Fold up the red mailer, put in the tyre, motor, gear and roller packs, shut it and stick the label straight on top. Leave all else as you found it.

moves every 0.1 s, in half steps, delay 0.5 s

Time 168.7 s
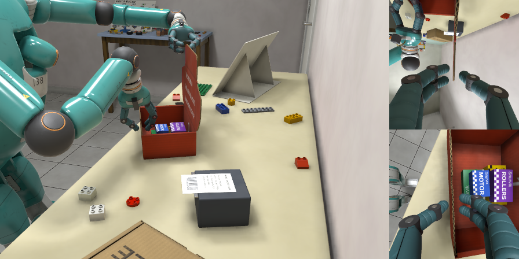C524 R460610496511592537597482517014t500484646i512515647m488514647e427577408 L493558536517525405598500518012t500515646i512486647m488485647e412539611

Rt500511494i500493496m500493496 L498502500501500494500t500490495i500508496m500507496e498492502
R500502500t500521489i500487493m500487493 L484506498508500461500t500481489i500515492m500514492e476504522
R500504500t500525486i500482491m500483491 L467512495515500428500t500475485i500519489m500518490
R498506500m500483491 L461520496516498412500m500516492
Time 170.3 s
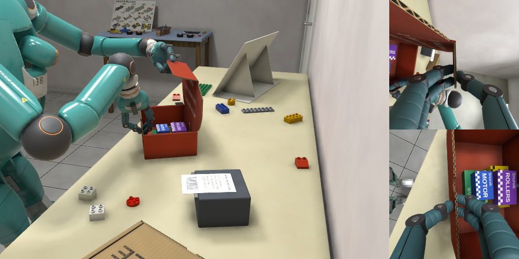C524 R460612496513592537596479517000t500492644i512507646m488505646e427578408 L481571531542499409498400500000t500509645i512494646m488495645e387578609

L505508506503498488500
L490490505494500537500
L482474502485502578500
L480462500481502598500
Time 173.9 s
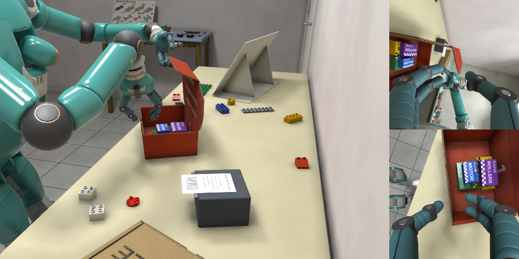C524 R467591480510593537599487507036t500473646i512526646m488526646e429567398 L482566555523531408501405468036t500527645i512474646m488474647e395553619

R582434480504506504500 L511500485555568450500
R588446495501494508500 L506500475552568453500
R579472506497480514500 L501500474541556462500
R569494511496472517500 L500500478533546471500
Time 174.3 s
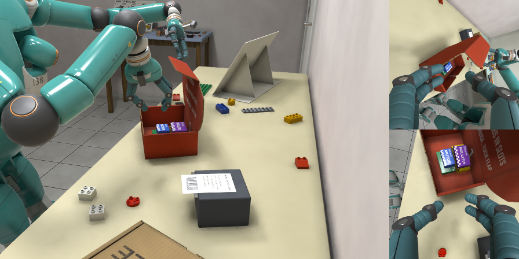C524 R476579466518591538598483493036t500473646i512526646m488526646e428559390 L488567565511561422454433442036t500527645i512474646m488474647e409540612

R561508512494468517500e547442572 L498500480528540475500
R551506509493472515500e538438565 L498500482522532480500
R528502503497486506500 L499500490513518489500
hold
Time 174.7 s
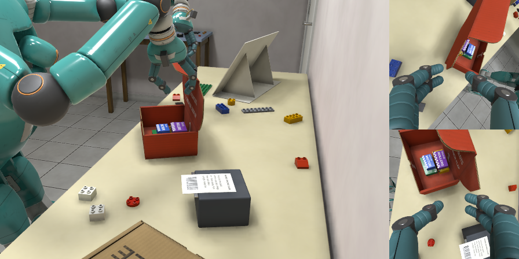C524 R493566463514591540599488493036t500473646i512526646m488526646e438548399 L490567562504585447412478459036t500527645i512474646m488474647e416533606

hold
hold
R500500500500500500500
hold
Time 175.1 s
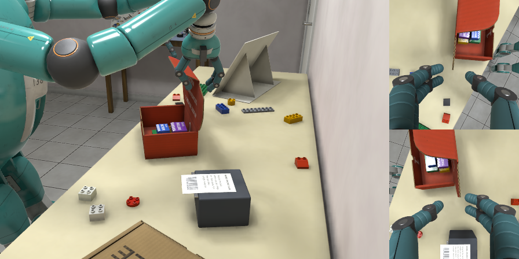C524 R505567465494593537599500514036t500473646i512526646m488526646e446538411 L490567559507593463402500483036t500527645i512474646m488474647e418531605

hold
L500500502
hold
hold
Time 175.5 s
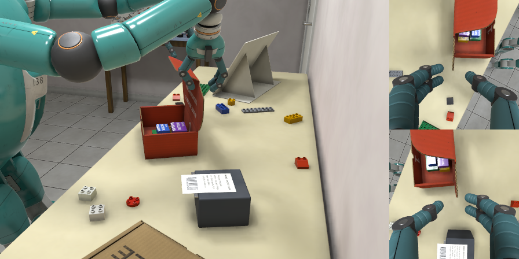C524 R505567465495593537599499514036t500473646i512526646m488526646e446538411 L490567558507593464401500483036t500527645i512474646m488474647e418531605

hold
R501516506t500505500i500495500m500495500 L502514496t500496500i500504500m500505500
R501530512500498500500 L503530492
R499538514t500505500 L503538490500498500500t500496500i500504500m500506500
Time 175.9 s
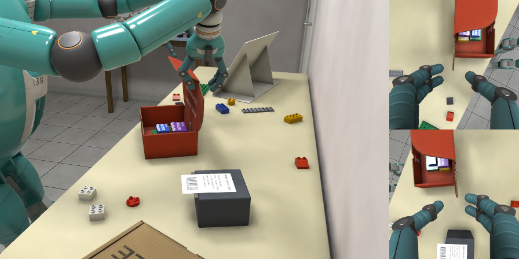C524 R505567465495593537599500514036t500473646i512526646m488526646e446538411 L490567559507593463402500483036t500527645i512474646m488474647e418531605

R502534516500498500500t500505500i500495500m500495500 L503534490t500496500i500504500m500506500
R499534514t500505500i500495500m500495500 L501534490t500496500i500504500m500506500
R499534514t500505500 L501536490t500496500i500504500m500506499
R500536516500498502500t500505500i500495500m500495500 L503534490498498502500t500496500i500504500m500506499
R501532514t500505500i500495500m500495500 L503530490t500496500i500504500m500505500
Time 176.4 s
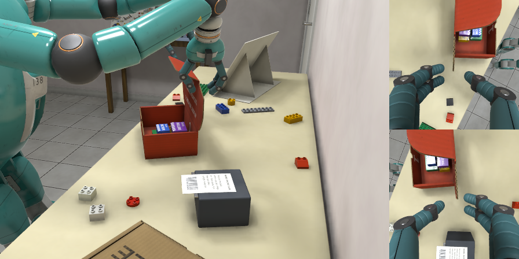C524 R505572467495593537599500515027t500478646i512522646m488522646e446541412 L490572557507593463402500482029t500524645i512478646m488479647e418533605

R501520508t500505500i500495500m500495500 L501522494t500496500i500504500m500504500
Rt500505500i500495500m500495500 Lt500496500i500504500m500504500
R500500500t500505500i500495500m500495500 Lt500496500i500504500m500505500
Rt500505500i500495500m500495500 Lt500496500i500504500
